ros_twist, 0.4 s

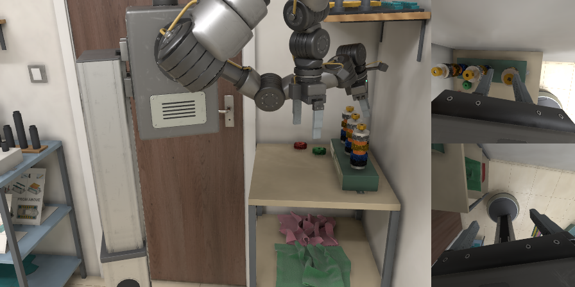R 377 -88 342, 0 0 -100, 0 -100 0, 110. L 724 195 276, 38 6 -92, -48 -84 -25, 42. Base. Camera -36 -998 670, 18 92 -35, 98 -20 -4

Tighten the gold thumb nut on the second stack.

right_twist: {linear: {x: 0.000, y: 0.000, z: 0.000}, angular: {x: 0.00, y: 0.00, z: 0.00}}
right_gripper: {position: 0.110}
left_twist: {linear: {x: 0.034, y: -0.006, z: -0.024}, angular: {x: -0.47, y: 0.40, z: 1.25}}
left_gripper: {position: 0.042}
cmd_vel: {linear: {x: 0.000, y: 0.000}, angular: {z: 0.000}}
